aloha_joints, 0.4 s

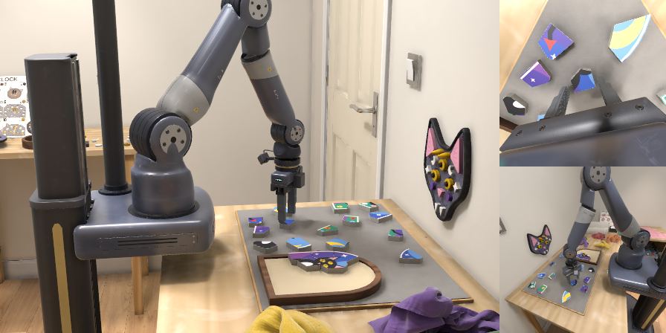R joints -28 46 107 0 27 -119, 382 176 51, 0 0 -100, 55 83 0, 56. Torso joints 537. Base. Camera 89 -1400 611, 12 96 -26, 99 -13 -1
[-0.496, 0.800, 1.870, 0.008, 0.472, -2.070, 0.51, 0.537, 0.000, 0.000, 0.000]

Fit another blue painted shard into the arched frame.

[-0.496, 0.828, 1.866, 0.008, 0.449, -2.069, 0.51, 0.537, 0.000, 0.000, 0.000]
